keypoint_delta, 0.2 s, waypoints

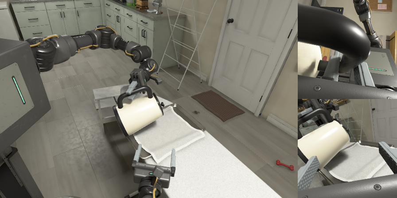R 40 542 448, 16 -3 99, 99 0 -16, 108. L -68 462 679, -37 17 -91, -24 -97 -8, 23. Camera 1596, 1 58 81, 100 -3 0

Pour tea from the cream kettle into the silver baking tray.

R498500500501499500501499500 L498495500502513500499494499
